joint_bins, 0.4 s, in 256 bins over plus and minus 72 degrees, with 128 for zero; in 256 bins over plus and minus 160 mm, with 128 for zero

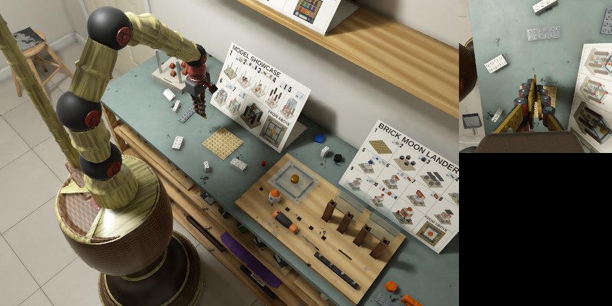R joints -16 2 34 103 -2 41 -87, 489 126 143, 0 -2 -100, 97 25 -1, 3. Torso joints 216. Base. Camera -52 -788 1298, 35 47 -81, 79 -61 -1

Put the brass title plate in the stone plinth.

107 139 125 116 128 132 147 1 128 128 128 128
